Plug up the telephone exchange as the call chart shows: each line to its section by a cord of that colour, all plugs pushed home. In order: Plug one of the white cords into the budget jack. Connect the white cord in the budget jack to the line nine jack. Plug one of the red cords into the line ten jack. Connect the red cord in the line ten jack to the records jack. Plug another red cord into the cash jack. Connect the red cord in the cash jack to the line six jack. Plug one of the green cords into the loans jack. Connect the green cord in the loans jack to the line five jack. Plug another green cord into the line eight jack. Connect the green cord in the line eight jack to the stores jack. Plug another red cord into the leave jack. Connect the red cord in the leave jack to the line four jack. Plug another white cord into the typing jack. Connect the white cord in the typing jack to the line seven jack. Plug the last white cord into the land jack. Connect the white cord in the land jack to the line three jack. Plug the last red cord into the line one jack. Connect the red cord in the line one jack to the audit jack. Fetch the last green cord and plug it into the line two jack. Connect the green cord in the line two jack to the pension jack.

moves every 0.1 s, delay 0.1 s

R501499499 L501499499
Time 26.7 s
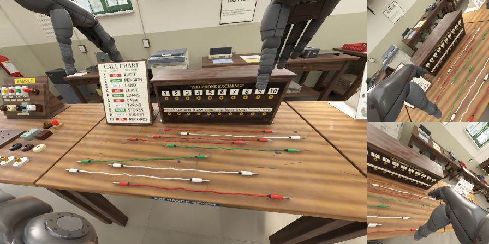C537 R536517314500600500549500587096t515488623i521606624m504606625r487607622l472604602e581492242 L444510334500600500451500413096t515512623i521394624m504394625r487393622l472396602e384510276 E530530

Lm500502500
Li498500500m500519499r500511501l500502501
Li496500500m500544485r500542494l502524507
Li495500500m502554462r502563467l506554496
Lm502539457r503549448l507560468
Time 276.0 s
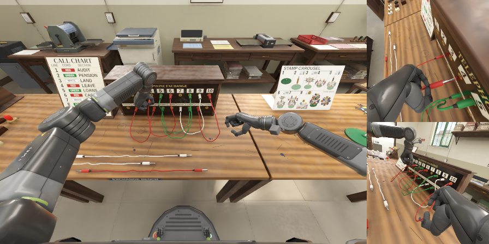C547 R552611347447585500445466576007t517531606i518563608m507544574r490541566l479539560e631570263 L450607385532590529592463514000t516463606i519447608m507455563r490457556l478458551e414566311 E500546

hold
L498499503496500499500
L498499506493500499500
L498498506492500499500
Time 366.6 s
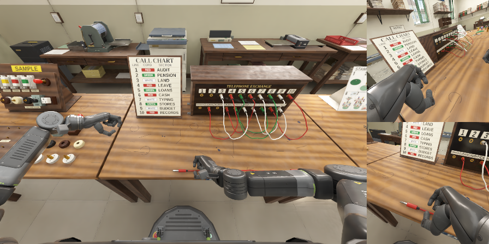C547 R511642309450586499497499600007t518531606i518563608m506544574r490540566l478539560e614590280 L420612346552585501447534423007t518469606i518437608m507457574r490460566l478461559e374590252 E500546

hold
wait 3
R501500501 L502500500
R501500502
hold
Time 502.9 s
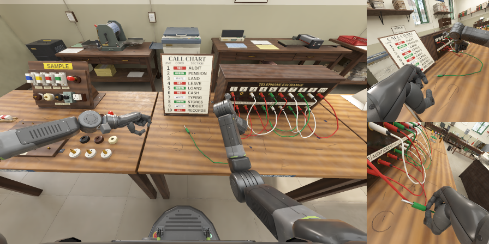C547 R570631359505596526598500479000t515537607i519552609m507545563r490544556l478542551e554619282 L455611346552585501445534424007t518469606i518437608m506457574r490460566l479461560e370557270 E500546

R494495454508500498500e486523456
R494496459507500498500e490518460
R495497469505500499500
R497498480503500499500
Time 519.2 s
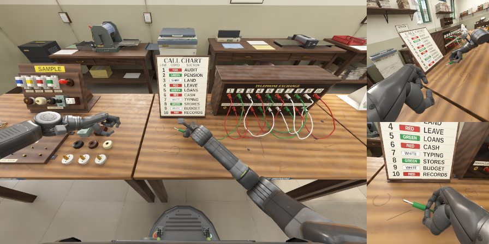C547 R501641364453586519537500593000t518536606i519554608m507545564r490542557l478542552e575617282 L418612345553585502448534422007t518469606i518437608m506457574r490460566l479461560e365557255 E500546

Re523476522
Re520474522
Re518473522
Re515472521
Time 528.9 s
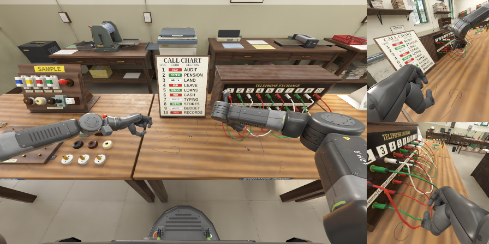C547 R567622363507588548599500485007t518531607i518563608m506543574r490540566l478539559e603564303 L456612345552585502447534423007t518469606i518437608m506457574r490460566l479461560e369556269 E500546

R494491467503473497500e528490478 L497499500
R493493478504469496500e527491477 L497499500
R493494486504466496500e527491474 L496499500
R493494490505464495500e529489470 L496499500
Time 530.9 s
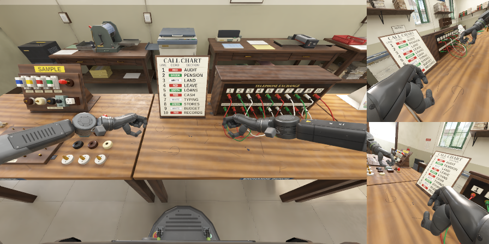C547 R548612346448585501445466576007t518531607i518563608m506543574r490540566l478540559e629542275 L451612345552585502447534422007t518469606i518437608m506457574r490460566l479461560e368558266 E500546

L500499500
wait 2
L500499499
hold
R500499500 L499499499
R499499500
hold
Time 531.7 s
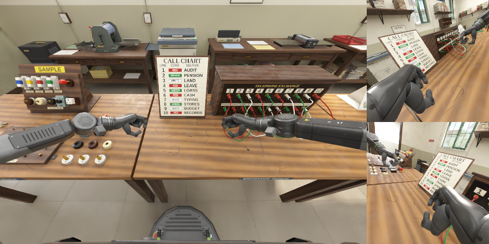C547 R548612346448585500445466576007t518531607i518563608m506543574r490540566l478540559e628542275 L450612345552585502447534422007t518469606i518437608m506457574r490460566l479461560e368558266 E500546

hold
hold
hold
hold
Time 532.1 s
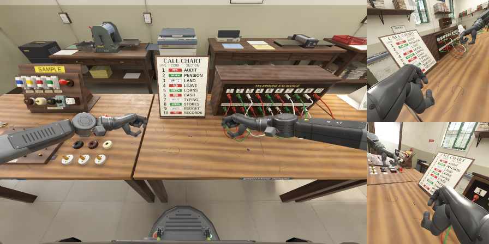C547 R548612346448585500445466576007t518531607i518563608m506543574r490540566l478540559e628542275 L450612345552585502447534422007t518469606i518437608m506457574r490460566l479461560e368558266 E500546

hold
hold
hold
hold
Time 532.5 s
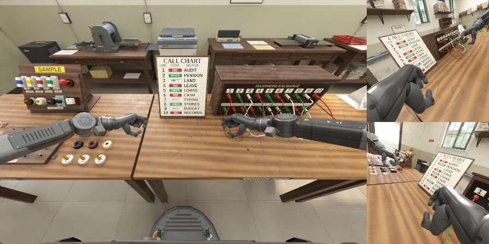C547 R548612346448585500445466576007t518531607i518563608m506543574r490540566l478540559e628542275 L450612345552585502447534422007t518469606i518437608m506457574r490460566l479461560e368558266 E500546

done
